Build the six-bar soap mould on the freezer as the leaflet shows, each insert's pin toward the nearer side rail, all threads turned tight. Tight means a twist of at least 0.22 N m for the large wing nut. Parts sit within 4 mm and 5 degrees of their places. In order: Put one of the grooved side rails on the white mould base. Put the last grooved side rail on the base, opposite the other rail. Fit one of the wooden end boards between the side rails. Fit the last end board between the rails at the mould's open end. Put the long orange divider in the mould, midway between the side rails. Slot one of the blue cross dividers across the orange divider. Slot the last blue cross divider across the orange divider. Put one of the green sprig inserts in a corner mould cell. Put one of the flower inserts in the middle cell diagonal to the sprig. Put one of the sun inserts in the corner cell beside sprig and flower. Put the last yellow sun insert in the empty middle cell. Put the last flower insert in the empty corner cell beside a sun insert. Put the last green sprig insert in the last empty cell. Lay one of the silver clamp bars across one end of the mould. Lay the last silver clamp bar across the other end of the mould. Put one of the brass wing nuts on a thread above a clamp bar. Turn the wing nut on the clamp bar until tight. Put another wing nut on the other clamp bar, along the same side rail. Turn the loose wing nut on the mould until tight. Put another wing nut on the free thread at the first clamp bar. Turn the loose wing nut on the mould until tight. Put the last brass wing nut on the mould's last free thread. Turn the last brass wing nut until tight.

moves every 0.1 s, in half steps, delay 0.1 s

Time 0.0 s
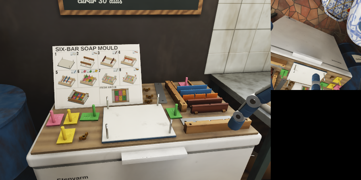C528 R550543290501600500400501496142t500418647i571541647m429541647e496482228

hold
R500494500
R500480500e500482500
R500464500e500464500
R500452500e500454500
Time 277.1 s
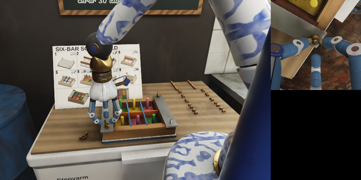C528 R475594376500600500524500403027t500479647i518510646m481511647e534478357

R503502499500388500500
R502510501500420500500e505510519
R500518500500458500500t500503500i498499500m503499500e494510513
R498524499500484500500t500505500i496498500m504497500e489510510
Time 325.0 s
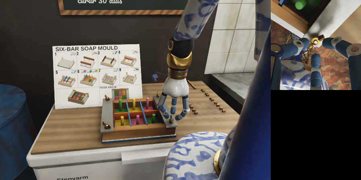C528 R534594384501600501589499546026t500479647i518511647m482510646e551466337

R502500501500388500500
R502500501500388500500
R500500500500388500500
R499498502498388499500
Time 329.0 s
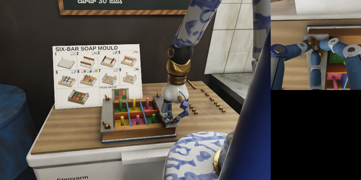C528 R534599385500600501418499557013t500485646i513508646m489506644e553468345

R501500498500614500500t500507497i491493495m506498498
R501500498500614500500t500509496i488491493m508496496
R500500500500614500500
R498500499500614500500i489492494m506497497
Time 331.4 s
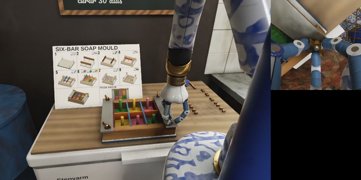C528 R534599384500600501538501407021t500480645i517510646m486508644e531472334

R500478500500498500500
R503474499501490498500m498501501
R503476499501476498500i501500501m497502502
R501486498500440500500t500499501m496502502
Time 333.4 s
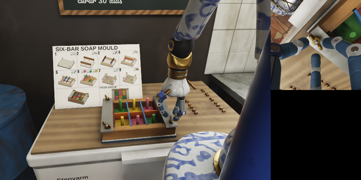C528 R534594385500600501453499588026t500478647i518511647m482510646e552466338

R500500500500388500500
R500500500500386500500
R497500501500386500500
R497498501500386500500
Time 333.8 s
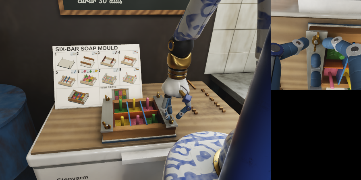C528 R534594385500600501401500514026t500478647i518511647m482510646e554466340

R498498499500386500500
R498500499499386502500
R498500499500388500500
R498500499502388501500
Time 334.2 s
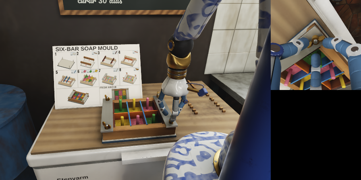C528 R533594384500600500423500436026t500478647i518511647m482510646e555466341

R499500497502386501500
R499500497500386500500e501500498
R501498498500392500500
R498498499500418500500
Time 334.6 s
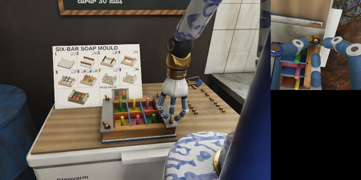C528 R533594384499600500495500400026t500478647i518511647m482510646e556466341

R500500500500444500500
R500500500500458500500
R500500500500462500500
R501500498500464500500e515500507
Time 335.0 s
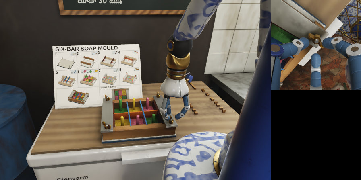C528 R533594384500600500531500405026t500478647i518511647m482510646e557466341

R503502499500464500500
R503510502500468500500
R500520500502476501500t500504500i496497500m502499501e522508534
R500526500t500505500i495497500m504498501e513510536
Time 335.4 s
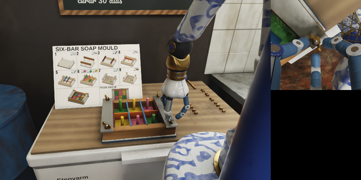C528 R533596384500600500552500414025t500479647i518511647m482510647e561467346

R500524500500504500500t500505500m504498500e506510529
R500514500500532500500t500505498i494496497m506497497e500506516
R499504502500564500500t500510496i487492493m512493493
R500498500500590500500t500501500i499499499m500500501
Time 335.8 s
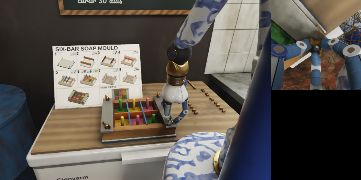C528 R533600384499600500531500405013t500485646i513508647m489507645e562468350

R502498501500606500500i498499499m498501501
R502500501500612500500t500503498i494496497m502499499
R502500501500614500500t500506497i491494495m506496496
R502500501500616500500t500505498i493496497m505497498
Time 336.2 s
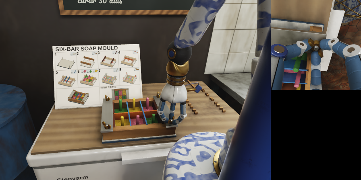C528 R533600384499600500463500407014t500485646i513508646m488507645e560468349

R502498501500614500500i492495496
R502498501500614500500t500505498m505497498
R502500501500616500500m505498497
R503500499500616500500t500504498i494496497m503498498
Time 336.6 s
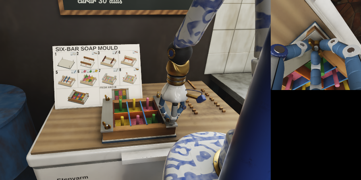C528 R533600385499600501403500476013t500485646i513508646m489506645e556468347

R503500499500614500500t500503499i495496498m502499499
R503500499500614500500
R503500499500614500500t500502499m502499499
R501500498500614500500i495497498e482500491
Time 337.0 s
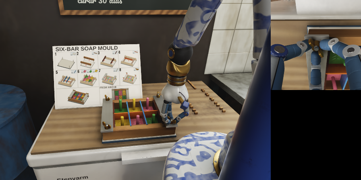C528 R534600385500600501418499557013t500485646i514508647m489507645e554468346

R500500500500614500500t500501499i496497498m500499500
R500500500500616500500
R501500498500616500500
R501500498500614500500t500504499i495497497m502499499
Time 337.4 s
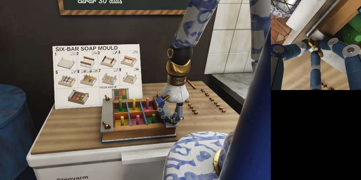C528 R534600385500600501488499599014t500484646i514508647m488506645e551468344

R501500498502614501500t500505498i493496496m504498498
R498500499502614501500
R498500499500614500500
R498500499500614500500i494496497e479502488
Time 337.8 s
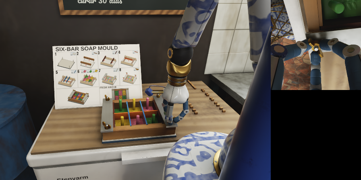C528 R534600384501600501566499575013t500485646i513508646m489506645e548468343

R498500499502614501500
R499500502502616501500
R499500502499614502500
R499500502499614502500
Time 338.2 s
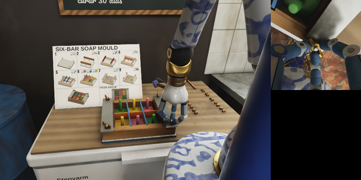C528 R534600384500600501600500500013t500485646i513508646m489506645e544469340

R499500502500614500500
R499500502500614500500e465508484
R499500502500610500500t500503499i496497498m503499499
R499500502500598500500t500501500i499499500m501500500
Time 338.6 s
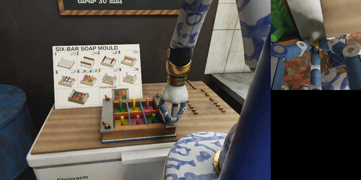C528 R534600384500600501568501426013t500485646i513508646m489506645e538470337

R499500502500576500500t500499500i501500500m499500500
R499500502500542500500t500498500i501500500m499500500
R502500501t500497500i501501500m498501500
Rt500497500i502501499m497501500
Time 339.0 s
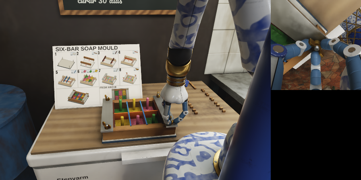C528 R534600384500600501538501407017t500483646i515509647m487507645e535471336

Rt500496500i503501499m497502500
Rt500496500
R500496500
R500488500m499500500
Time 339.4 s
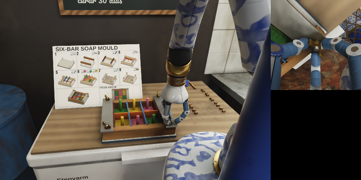C528 R534599384500600501538501408024t500478646i517510646m484508645e535471336

R500480500500498500500
R501476498500490500500t500501500m499501500
R503476499501474498500m498501500
R503486499501440498500i501500501m498502501
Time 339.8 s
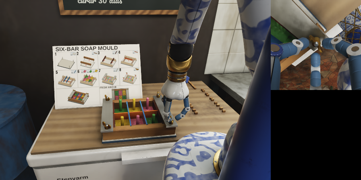C528 R534595384500600502546501411024t500479646i518510646m483509645e540468333

R500494500498410499500
R500500500498396499500
R500500500500394500500
R503500499500394500500
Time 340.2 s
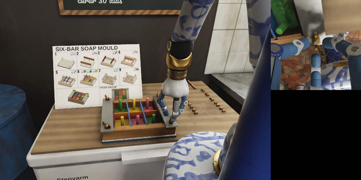C528 R534594384501600501593500463026t500479646i519510647m482510646e545467335

R503500499500394500500
R502500501500394500500
R500498500500394500500
R502498501500394500500
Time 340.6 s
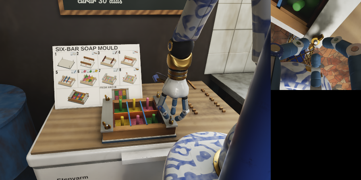C528 R534594384501600501592499540026t500479646i519510647m482510646e548467337

R502500501500394500500
R500500500500394500500
R500500500500394500500
R502500501500394500500
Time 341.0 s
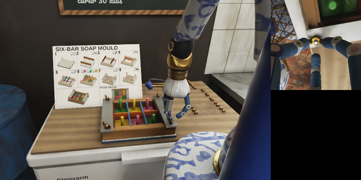C528 R534594384500600502537499593026t500479646i519510647m482510646e551466338

R501500503498394499500
R499500502498394499500
R499502502500402500500
R500510500500432500500
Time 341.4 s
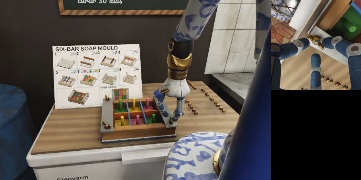C528 R534595385500600501462499593026t500479646i519510647m482510646e552466339

R500520500500462500500t500503500i496498499m502499500
R500526500500484500500t500504500i495497499m504498500
R500522500500502500500t500504500i496498500
R500512500500532500500t500503499i495497498m505497498
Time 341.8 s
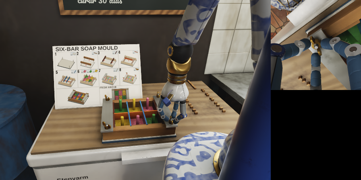C528 R534599385500600501448499585018t500483646i515508646m485509646e550468343

R498504499500560500500t500512495i485491492m515491492e483502497
R501500498500584500500t500515492i481489488m518489488
R501500498500598500500i481489488m516491490
R499500497500606500500i483489489m514493491
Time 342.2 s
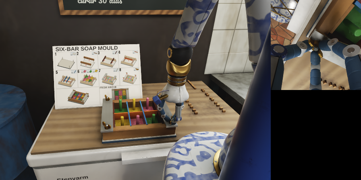C528 R534600385500600501502499600010t500486645i512507645m490505644e547468342

R498500499502606501500t500512495m513494493
R498500499502606501500i484489490e479504488
R498500499500606500500
R498502499500606500500t500511494i485490491m512494493
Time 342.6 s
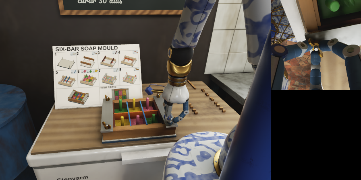C528 R534600384500600501565499576010t500486646i512507645m490505644e544468340

R497502501500606500500t500508496i488491493m509495495
R497502501499606502500t500507496i490492494m507496496
R497502501499606502500t500506497i490493495m506497497e469508486
R497502501500606500500i491494495m505497497
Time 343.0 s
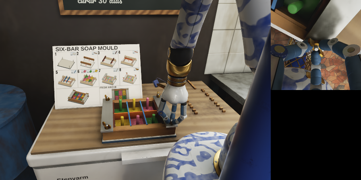C528 R534600384500600501600500499011t500486646i514507646m491506644e538470337

R498500503500606500500t500506497i490495495
R498500503500606500500m503496498
R499502506500604500500i487495494m504497498
R501502505500590500500
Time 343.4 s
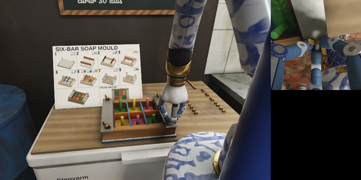C528 R533600384501600501572500430010t500486645i517506646m494504642e530472334

R503502507500572500500t500507497i484495493m504498498
R506500506500542500500
hold
hold
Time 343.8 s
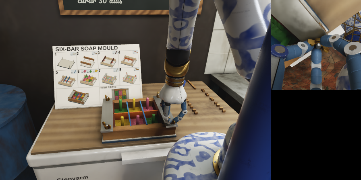C528 R533600384501600501545501411010t500487645i520505647m496503641e527474332

R509502505500498500500t500504498i484495494m500499500
R510502506500476500500t500503498i486496494m498500500
R511500504502450501500t500498500i492499497m493503503
R509500505502440501500t500493501i498503499m488506504
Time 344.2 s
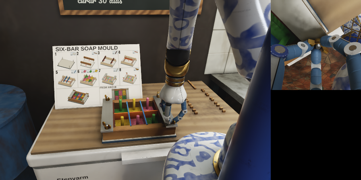C528 R533600384501600501556500417010t500487645i518506647m494503642e527474333

R507500504500444500500t500492501i501504500m488507504
R504490505501466498500t500492502i502505501m492505503
R502480504t500494502i502503501
R502472501
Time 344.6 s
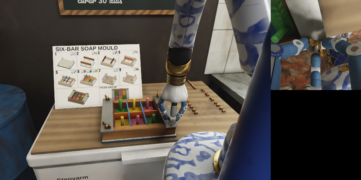C528 R534598384501600502579500439027t500477647i518511647m482510646e533471333

R502464501t500496500i503501500m497502500
R500448504t500493499i507504500m493505500e530484469
R493434515t500489499i511506500m488507500
R479424539t500489500i512507500m488507500
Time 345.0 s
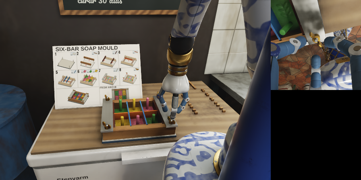C528 R533587386500600502579501439042t500470647i525514647m475514647e540468327

R467418562498498499500
R462424571497498501500
R467434566497500501500
R476452548
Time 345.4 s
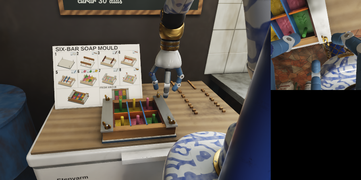C528 R526571399500600501579500439060t500462647i533519647m467519647e536469329

R484470530
R492486514
R499496506
hold
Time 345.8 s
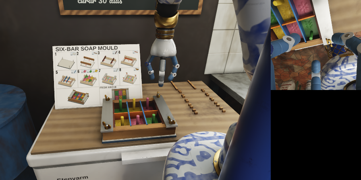C528 R524567403500600500579500439060t500462647i533519647m467519647e534470330

hold
hold
hold
hold
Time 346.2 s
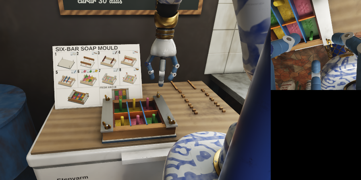C528 R524567404500600500579500439060t500462647i533519647m467519647e534470330

hold
hold
hold
hold
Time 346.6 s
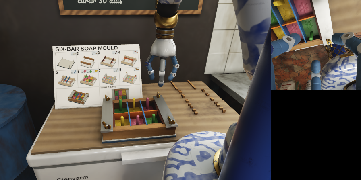C528 R524567404500600500579500439060t500462647i533519647m467519647e534470330

done
